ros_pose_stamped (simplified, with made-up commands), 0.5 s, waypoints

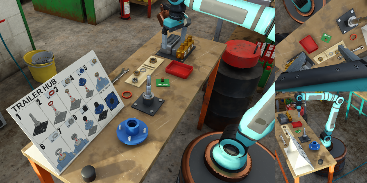R 444 132 1100, 0 0 -100, 0 100 0, 110. Base. Camera -230 867 1644, 60 -46 -65, -61 -79 -1
pose: {position: {x: 0.4442, y: 0.1316, z: 1.1000}, orientation: {x: 0.000, y: -1.000, z: 0.000, w: 0.001}}
gripper: {position: 0.1100}
base: {forward: 0.0000, left: 0.0000, turn_left: 0.000}

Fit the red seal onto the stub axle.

pose: {position: {x: 0.4579, y: 0.1796, z: 1.0628}, orientation: {x: 0.160, y: -0.984, z: -0.016, w: -0.079}}
gripper: {position: 0.0685}
base: {forward: -0.0001, left: -0.0001, turn_left: 0.000}
